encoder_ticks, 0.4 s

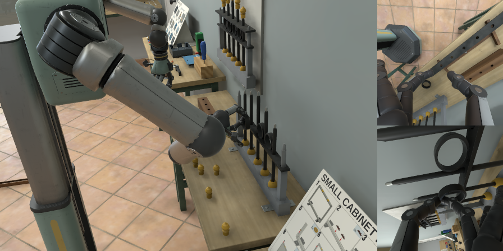R joints 50 15 -123 90 73 -39 -131, 545 81 1019, 90 42 -11, -14 3 -99, 0, tips 0 -8 144, 23 104 128, 0 7 146, -23 96 135. L joints 102 93 -124 121 -70 -12 -19, 321 465 1001, 0 1 -100, 71 71 0, 27, tips 0 24 145, 23 -102 129, 0 -22 147, -23 -102 129. Torso joints 910. Base. Camera 178 -1009 1618, 14 87 -48, 98 -20 -8
2616,2213,648,3077,2876,1603,553,0,0,-8,144,23,104,128,0,7,146,-23,96,135,3205,3102,632,3424,1246,1907,1834,27,0,24,145,23,-102,129,0,-22,147,-23,-102,129,910,0,0,2048

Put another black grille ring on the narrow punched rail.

2615,2218,659,3064,2854,1615,571,0,0,19,126,23,104,128,0,-35,113,-23,95,135,3205,3102,632,3424,1246,1907,1835,27,0,24,145,23,-103,129,0,-21,147,-23,-102,129,910,0,0,2048
